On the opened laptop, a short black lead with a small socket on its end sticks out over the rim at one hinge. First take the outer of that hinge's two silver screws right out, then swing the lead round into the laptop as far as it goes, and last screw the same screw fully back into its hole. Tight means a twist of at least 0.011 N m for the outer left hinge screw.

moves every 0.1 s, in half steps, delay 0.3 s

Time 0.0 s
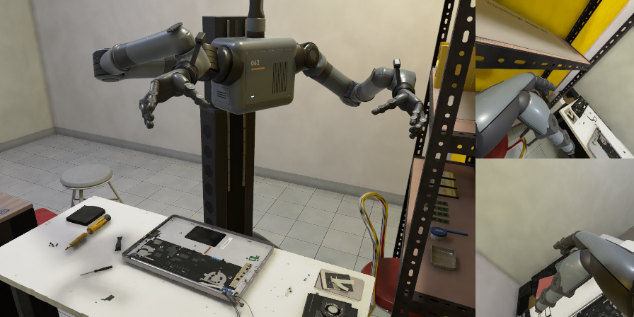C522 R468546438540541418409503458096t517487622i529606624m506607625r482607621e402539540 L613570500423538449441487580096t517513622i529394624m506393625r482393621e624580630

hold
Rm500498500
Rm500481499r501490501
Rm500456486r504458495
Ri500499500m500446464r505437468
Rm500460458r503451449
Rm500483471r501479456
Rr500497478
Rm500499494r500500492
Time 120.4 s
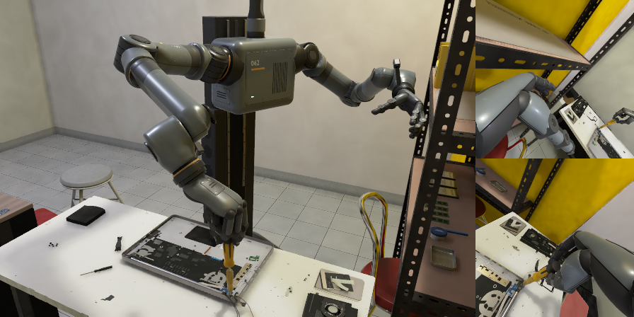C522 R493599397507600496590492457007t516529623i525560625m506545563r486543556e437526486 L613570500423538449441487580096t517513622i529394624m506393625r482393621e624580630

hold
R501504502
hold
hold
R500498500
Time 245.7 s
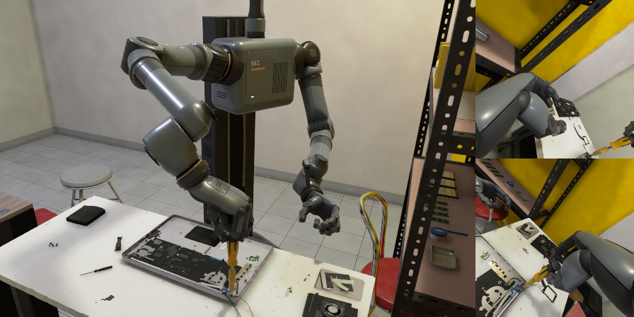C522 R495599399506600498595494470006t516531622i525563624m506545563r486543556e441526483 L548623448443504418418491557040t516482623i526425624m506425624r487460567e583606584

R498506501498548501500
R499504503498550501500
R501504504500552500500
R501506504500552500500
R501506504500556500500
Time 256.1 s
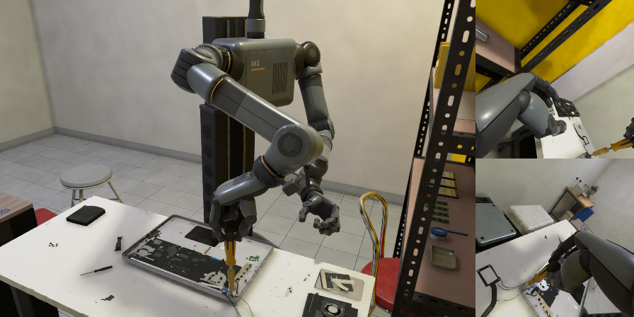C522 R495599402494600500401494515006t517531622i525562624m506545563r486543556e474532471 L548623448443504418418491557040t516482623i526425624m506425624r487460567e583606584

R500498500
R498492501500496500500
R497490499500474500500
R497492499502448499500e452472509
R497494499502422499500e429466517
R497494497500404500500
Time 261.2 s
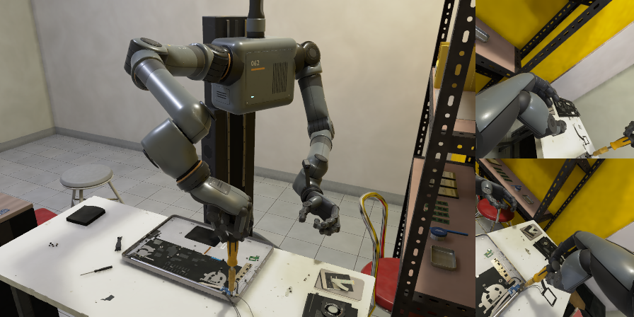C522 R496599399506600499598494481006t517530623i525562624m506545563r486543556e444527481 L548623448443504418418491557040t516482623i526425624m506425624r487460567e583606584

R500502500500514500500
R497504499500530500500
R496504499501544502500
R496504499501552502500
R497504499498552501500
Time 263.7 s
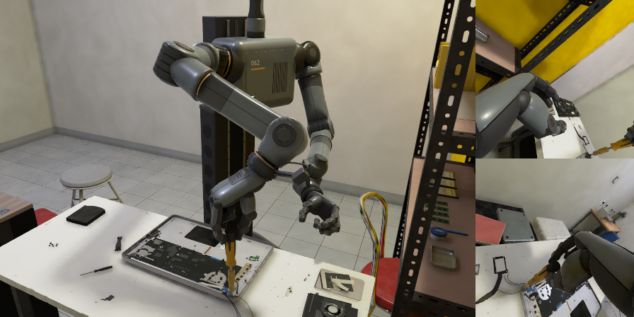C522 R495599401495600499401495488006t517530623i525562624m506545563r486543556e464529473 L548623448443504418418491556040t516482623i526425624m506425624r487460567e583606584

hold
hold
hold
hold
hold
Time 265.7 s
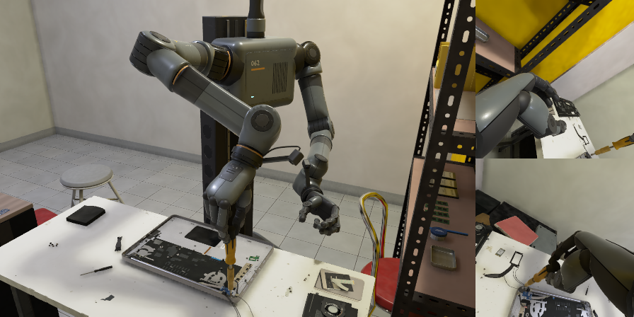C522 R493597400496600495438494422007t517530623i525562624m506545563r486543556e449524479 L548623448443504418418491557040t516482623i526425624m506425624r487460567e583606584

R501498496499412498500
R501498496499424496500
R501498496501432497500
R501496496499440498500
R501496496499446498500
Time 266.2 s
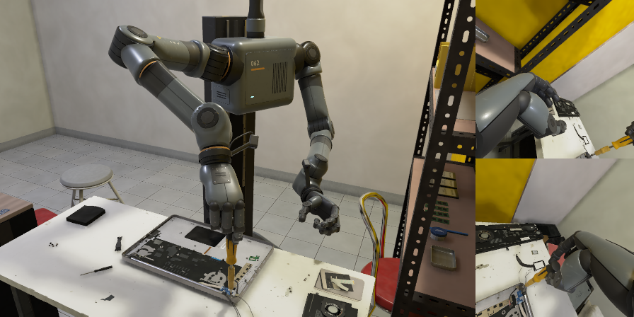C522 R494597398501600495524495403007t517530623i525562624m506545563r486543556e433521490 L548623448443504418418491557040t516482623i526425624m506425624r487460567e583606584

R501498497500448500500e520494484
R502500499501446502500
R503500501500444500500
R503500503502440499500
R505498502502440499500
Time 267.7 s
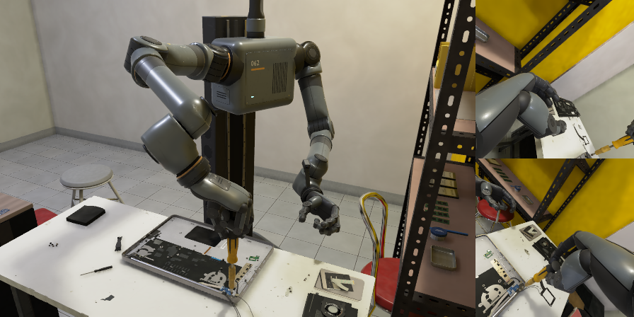C522 R496597398506600499598494480007t517530623i525562624m506545563r486543556e445526481 L548623448443504418418491557040t516482623i526425624m506425624r487460567e583606584

R498504501
R500504500
R501504502
R501504502
hold
R500500500
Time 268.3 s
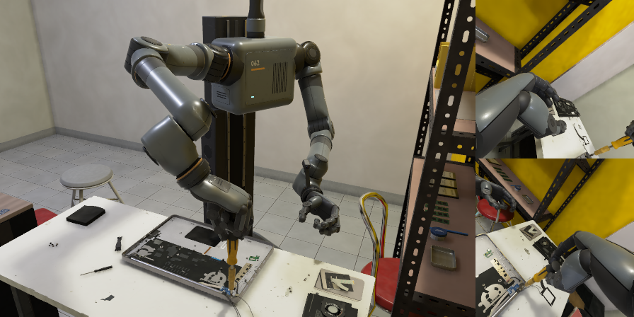C522 R496598398506600499598494480007t517530623i525562624m506545563r486543556e445527481 L548623448443504418418491557040t516482623i526425624m506425624r487460567e583606584

hold
hold
hold
hold
R501498502
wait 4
R501500502
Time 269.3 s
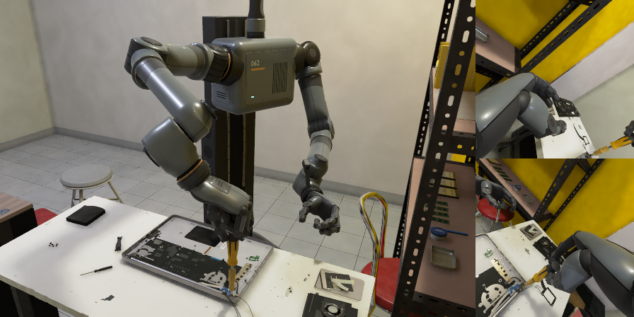C522 R496598398506600499598494480007t517530623i525562624m506545563r486543556e445527481 L548623448443504418418491557040t516482623i526425624m506425624r487460567e583606584

R501502502
R498504501
R500504500
R500504500
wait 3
R500504500500512500500
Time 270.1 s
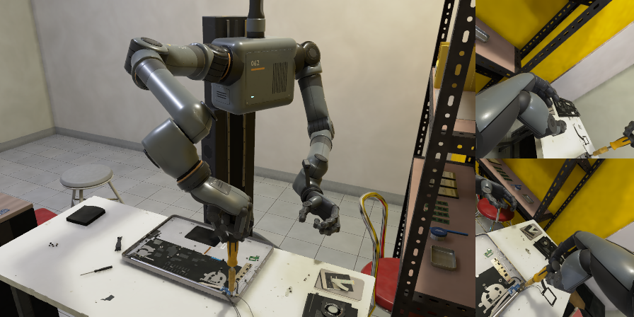C522 R496599399506600499598494480006t517530623i525562624m506545563r486543556e445527481 L548623448443504418418491557040t516482623i526425624m506425624r487460567e583606584

R498504501500526500500
R496504501500538500500
R496506499500546500500
R496506499500546500500
R496504499500544500500
R496506499500544500500e485478518
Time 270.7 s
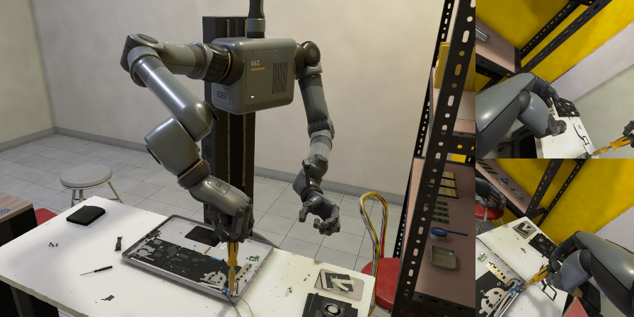C522 R496599398505600498595494468006t517530623i525562624m506545563r486543556e441525483 L548623448443504418418491557040t516482623i526425624m506425624r487460567e583606584

R496506501500544500500
R499504503501546502500
R499506503500550500500
R501506504500552500500
R499506504500556500500
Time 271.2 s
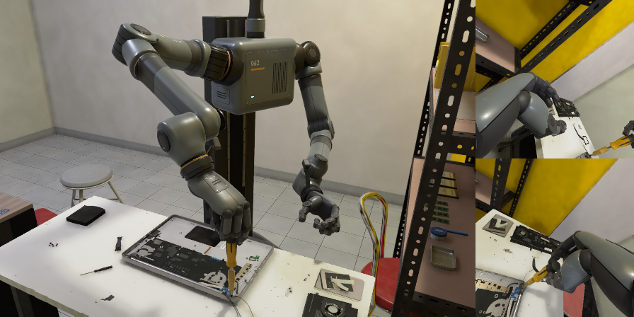C522 R494599398505600496573494432006t517530623i525562624m506545563r486543556e436520489 L548623448443504418418491557040t516482623i526425624m506425624r487460567e583606584

R499506503498566501500
R499506503498580501500
R499506503498588501500
R499506503499592503500
R499506504501586502500e552504462
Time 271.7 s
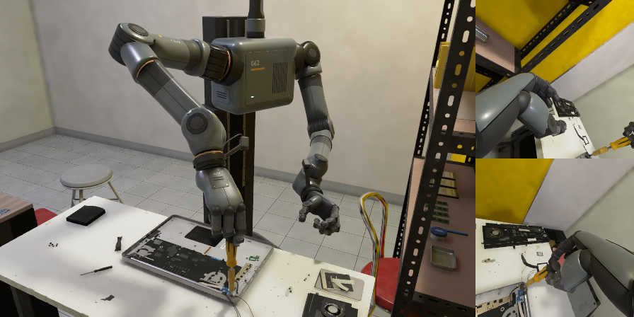C522 R494599399502600495525495403006t517530623i525562624m506545563r486543556e434520490 L548623448443504418418491557040t516482623i526425624m506425624r487460567e583606584

R499506504501572502500
R499506503499548503500
R498504501501522502500
hold
R498506501
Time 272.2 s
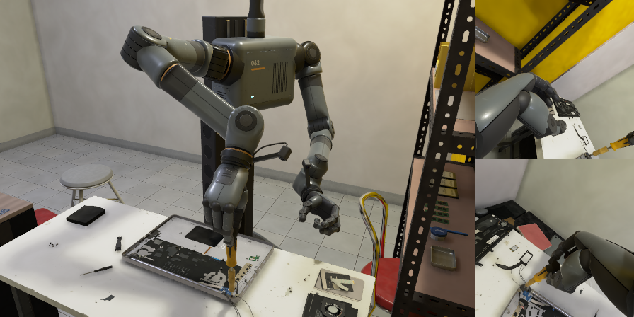C522 R494599400498600495450495414006t517530623i525562624m506545563r486543556e444521482 L548623448443504418418491557040t516482623i526425624m506425624r487460567e583606584

hold
R501506502501510502500
R499506503501526502500
R499504503500544500500
R499504503500560500500
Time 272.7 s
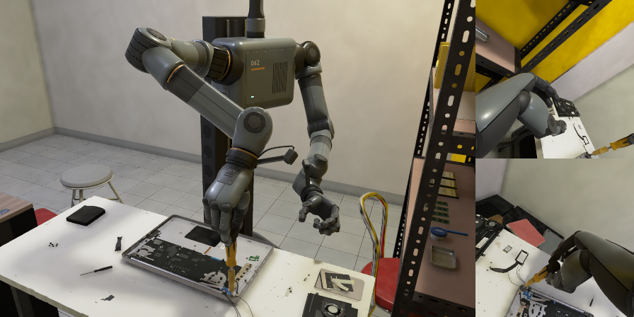C522 R494599400497600495442494419006t517530623i525562624m506545563r486543556e446522481 L548623448443504418418491557040t516482623i526425624m506425624r487460567e583606584

R501506502501568502500
R501504504501570502500e566510477
R501504504501570502500
R503504503501570502500
R503506503501562502500
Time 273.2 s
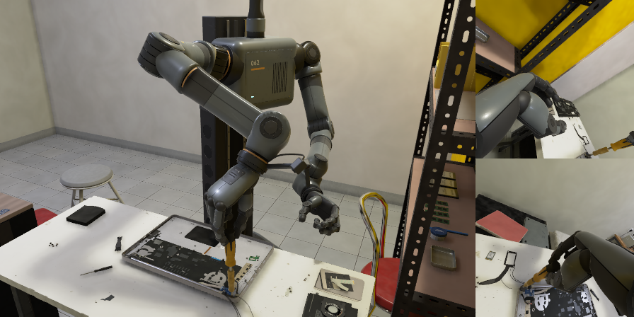C522 R494599401496600497413495451006t517530623i525562624m506545563r486543556e456525476 L548623448443504418418491557040t516482623i526425624m506425624r487460567e583606584

R503506501501552502500
R500504500501536502500
R500506500
hold
hold
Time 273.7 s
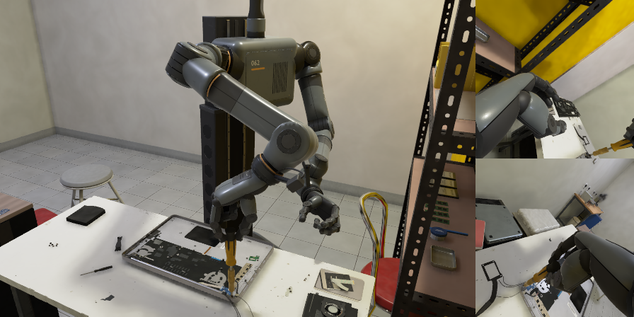C522 R495599402495600500401495509006t517530623i525562624m506545563r486543556e473530472 L548623448443504418418491556040t516482623i526425624m506425624r487460567e583606584

hold
R500496500
R500490500500496500500
R497488499500474500500
R496492499500448500500
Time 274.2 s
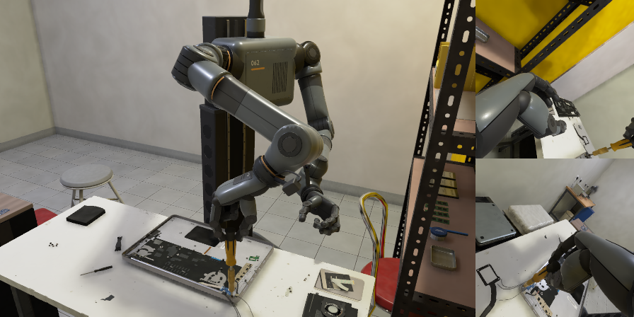C522 R495599402494600501401494515006t517530623i525562624m506545563r486543556e475531471 L548623448443504418418491557040t516482623i526425624m506425624r487460567e583606584

R496494499500422500500e429466517
R497494497501404497500
R497496497501398497500
R497498497499396498500
R499500496499396498500
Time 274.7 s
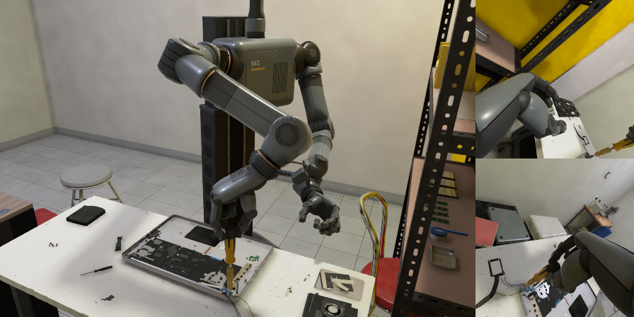C522 R494598401494600498402494479007t517530623i525562624m506545563r486543556e465526473 L548623448443504418418491557040t516482623i526425624m506425624r487460567e583606584

R501500496501396497500e424484548
R500498494501394497500
R500496494501398497500
R500498494499412498500
R500498494499426496500
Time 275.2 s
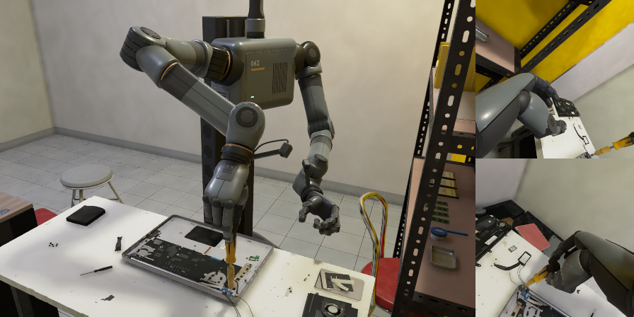C522 R494597400497600495454494411007t517530623i525562624m506545563r486543556e441521484 L548623448443504418418491557040t516482623i526425624m506425624r487460567e583606584

R500498494499434498500
R500496494499440498500
R501496496500446500500
R499500498500448500500
R502500499500446500500
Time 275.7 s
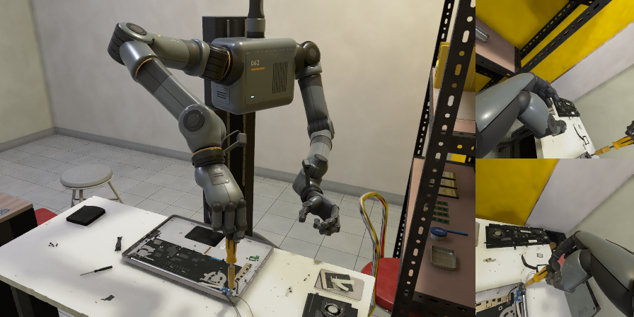C522 R494597398502600495536495407007t517530623i525562624m506545563r486543556e433519491 L548623448443504418418491557040t516482623i526425624m506425624r487460567e583606584

R503500501501444502500
R505500502502440499500
R505500502502440499500
R507498502500446500500
R505498502500456500500
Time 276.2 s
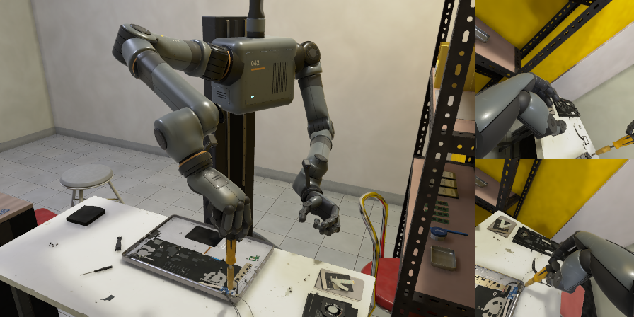C522 R494597398504600497581495441007t517530623i525562624m506545563r486543556e437520487 L548623448443504418418491557040t516482623i526425624m506425624r487460567e583606584

R501498504502476499500
hold
R501500502500500500500
hold
R500500500
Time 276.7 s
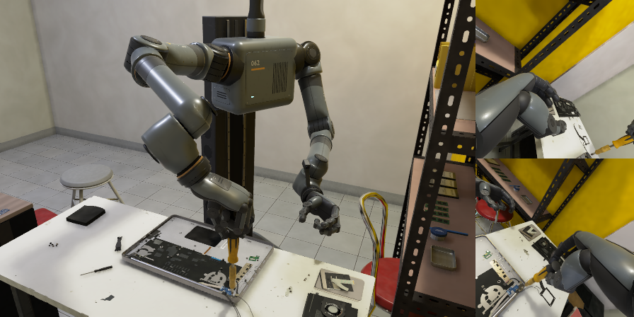C522 R496597398506600499598494480007t517530623i525562624m506545563r486543556e445526481 L548623448443504418418491557040t516482623i526425624m506425624r487460567e583606584

hold
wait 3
R498500501
R496504501t503514496
R499506503
R501506502
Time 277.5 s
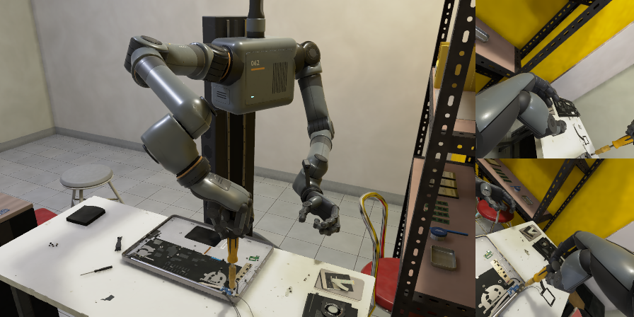C522 R496597398506600499598494480007t517530623i525562624m506545563r486543556e445526481 L548623448443504418418491557040t516482623i526425624m506425624r487460567e583606584

R500504500
R500502500
hold
hold
hold
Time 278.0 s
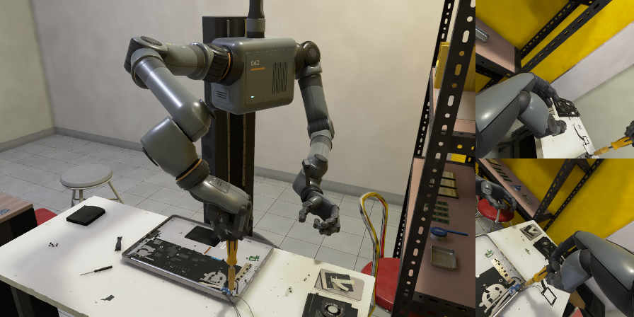C522 R495598399506600499598494480007t517530623i525562624m506545563r486543556e445527481 L548623448443504418418491557040t516482623i526425624m506425624r487460567e583606584

R501500502
R501502502
R500504500
R500504500
R500504500
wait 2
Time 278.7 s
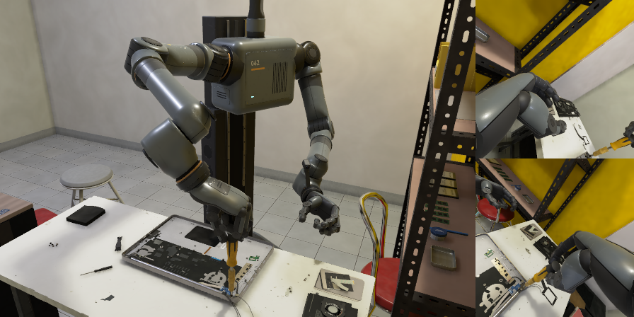C522 R495599399506600499598494480007t517530623i525562624m506545563r486543556e445527481 L548623448443504418418491557040t516482623i526425624m506425624r487460567e583606584

hold
R500504500500514500500
R497504499500530500500
R496504499501540502500
R496504499499548503500
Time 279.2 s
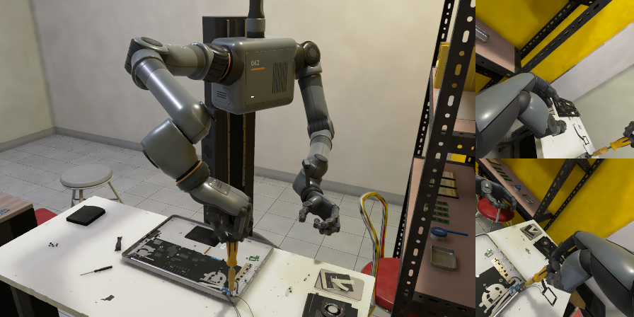C522 R496599399506600499598494479006t517530623i525562624m506545563r486543556e445527481 L548623448443504418418491557040t516482623i526425624m506425624r487460567e583606584

R496504499498550501500
R496504499500548500500
R496504501500548500500
R498504501498548501500
R499504503497548499500
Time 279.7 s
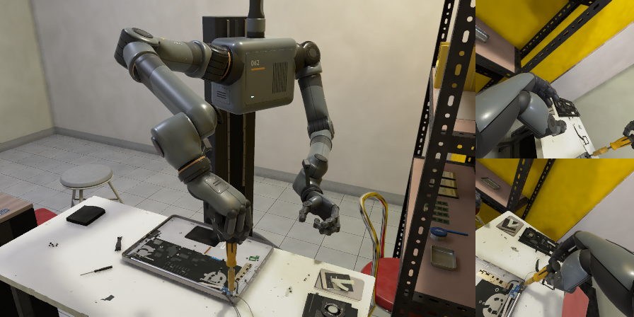C522 R494599398504600497581495442006t517530623i525562624m506545563r486543556e438522486 L548623448443504418418491557040t516482623i526425624m506425624r487460567e583606584

R501504504499550498500
R499504504500554500500e496496506
R499504504500562500500
R499500503498572501500
R499500503498586501500
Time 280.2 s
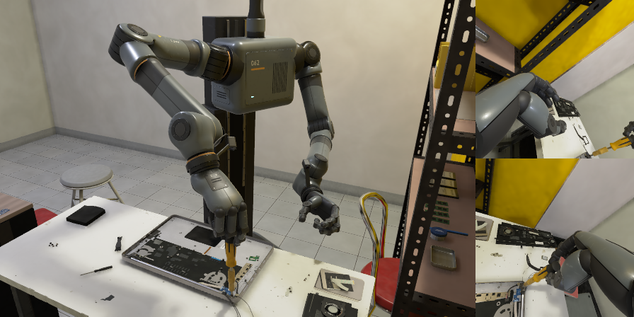C522 R493600398503600496546495411007t517530623i525562624m506545563r486543556e433520490 L548623448443504418418491557040t516482623i526425624m506425624r487460567e583606584

R499500504498598501500
R499500504498602501500
R499500504501604502500e571506454
R502500506501606502500
R504500505501606502500
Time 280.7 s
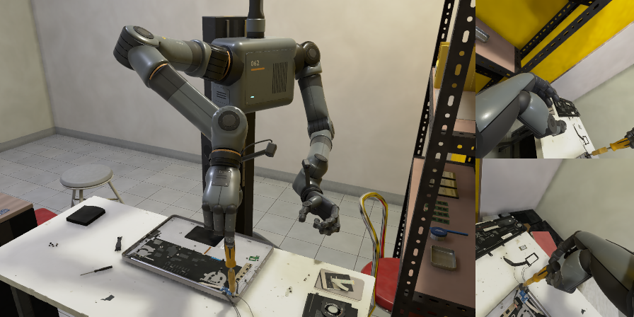C522 R493600399499600494470494405007t517530623i525562624m506545563r486543556e438521487 L548623448443504418418491557040t516482623i526425624m506425624r487460567e583606584

R504500505501606504500e600520460
R506500504501604504500
R508500506501590502500
R506502504501570502500
R503500503500540500500
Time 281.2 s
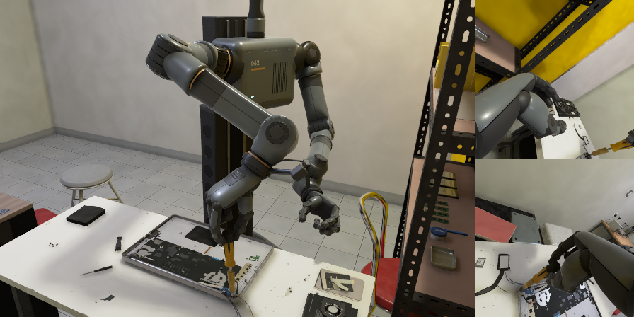C522 R493600401495600498404494473007t516530623i525562624m506545563r486543556e460525475 L548623448443504418418491556040t516482623i526425624m506425624r487460567e583606584

hold
hold
hold
hold
hold
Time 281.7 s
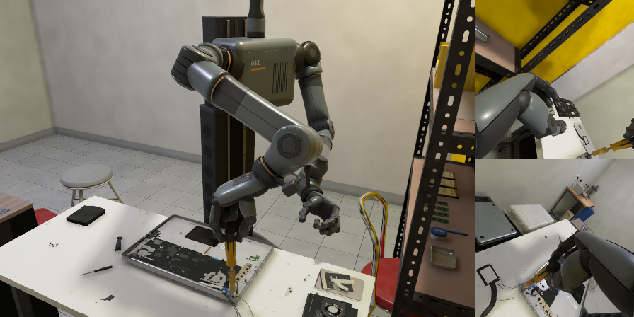C522 R495600402495600500401495515006t516530623i525562624m506545563r486543556e474531471 L548623448443504418418491557040t516482623i526425624m506425624r487460567e583606584

hold
R499500498
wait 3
R500494500
R500490500501496502500
R499490498500474500500
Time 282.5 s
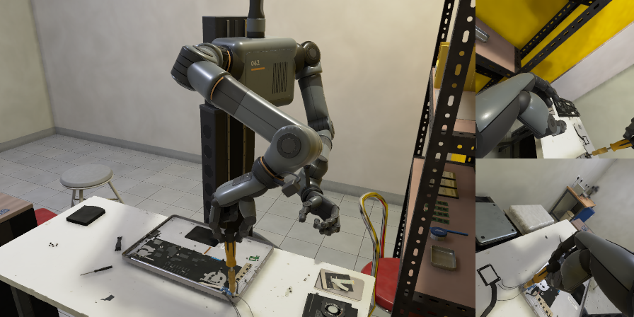C522 R495600402495600501401495515006t516530623i525562624m506545563r486543556e475531471 L548623448443504418418491557040t516482623i526425624m506425624r487460567e583606584

R497494499500448500500e450472509
R495496498500422500500
R496496495501404497500
R497498497501398497500
R499498496499396498500e410476540
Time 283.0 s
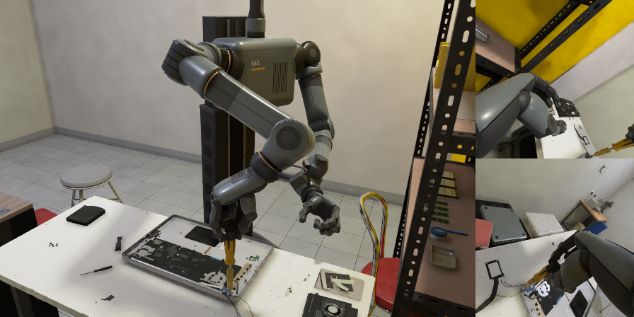C522 R494598401494600499401494487007t516530623i525562624m506545563r486543556e469528472 L548623448443504418418491557040t516482623i526425624m506425624r487460567e583606584

R501498496499396498500
R502498495501396497500
R502500495501394497500t505515496
R501498496499398498500
R501498496499412498500
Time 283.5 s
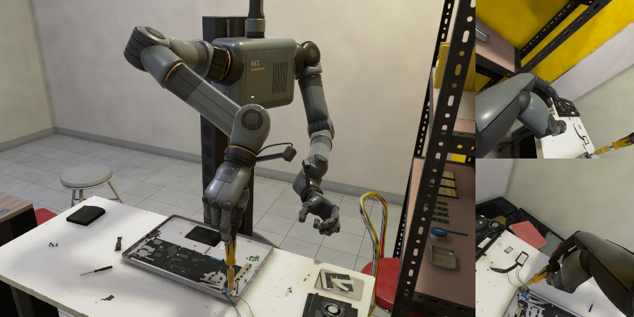C522 R494598399497600495455494411007t516530623i525562624m506545563r486543556e445521482 L548623448443504418418491557040t516482623i526425624m506425624r487460567e583606584

R502498495501426497500
R502498495501434497500
R501496496499442498500
R499496496499448498500
R499498498500450500500
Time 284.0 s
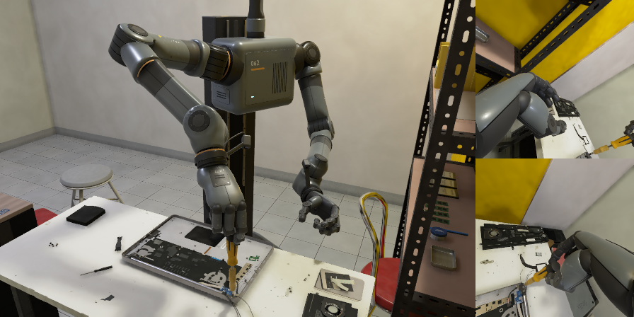C522 R494598398502600496536495407007t518530623i525562624m506545563r486543556e434520490 L548623448443504418418491557040t516482623i526425624m506425624r487460567e583606584

R502500499500448500500
R503502501500444500500
R505500502500440500500
R507498502500438500500
R505498502502444499500
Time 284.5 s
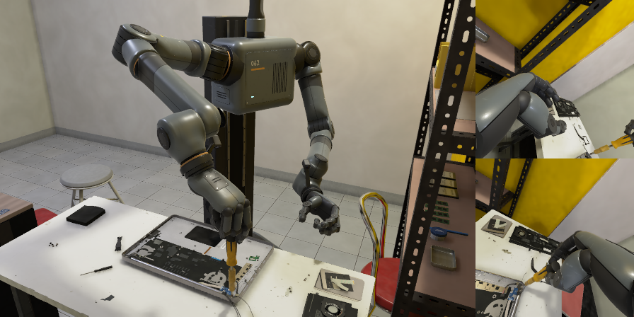C522 R494598397504600497576494436007t518530623i525562624m506545563r486543556e436520488 L548623448443504418418491557040t516482623i526425624m506425624r487460567e583606584

R503498503502456499500
R503500503500476500500
R501500502500492500500
Rt503515495
hold
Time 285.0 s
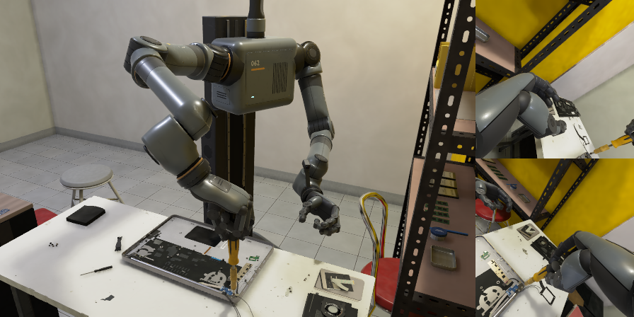C522 R496597398506600499598494479007t518530623i525562624m506545563r486543556e444526481 L548623448443504418418491557040t516482623i526425624m506425624r487460567e583606584

hold
R498500501
R496498501
R494498500
R496500499
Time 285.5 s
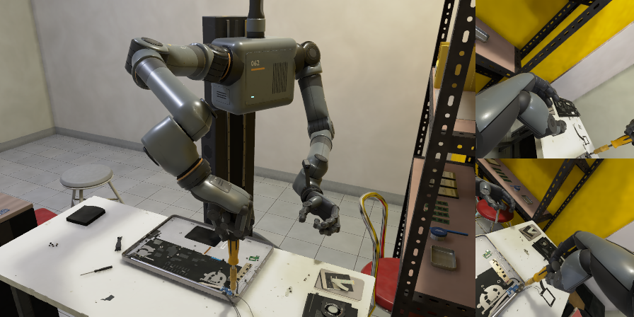C522 R496597398506600499598494480007t517530623i525562624m506545563r486543556e445527480 L548623448443504418418491557040t516482623i526425624m506425624r487460567e583606584

R498502501
R501502502
R500502500
R500502500
hold
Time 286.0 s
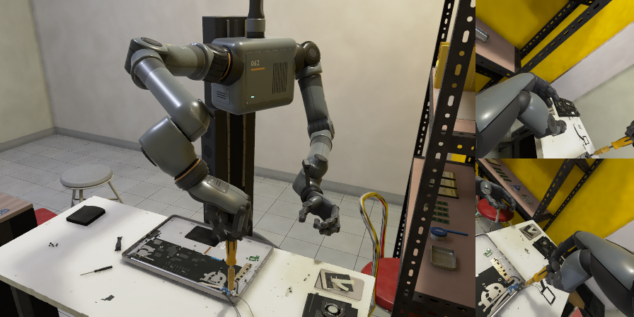C522 R495598398506600499598494480007t517530623i525562624m506545563r486543556e445527481 L548623448443504418418491557040t516482623i526425624m506425624r487460567e583606584

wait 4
R499500503
hold
hold
R500498500
hold
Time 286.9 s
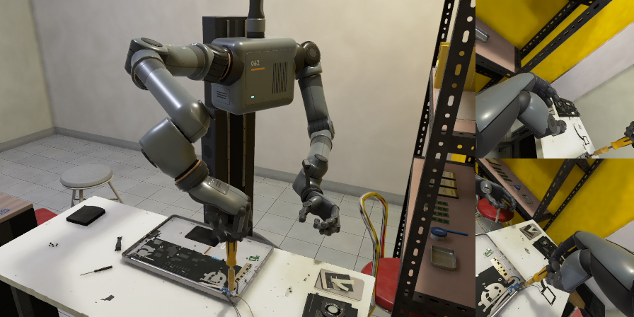C522 R495598398506600499598494480007t517530623i525562624m506545563r486543556e445527481 L548623448443504418418491557040t516482623i526425624m506425624r487460567e583606584

hold
hold
R503498501
hold
R503500501
Rt502515496
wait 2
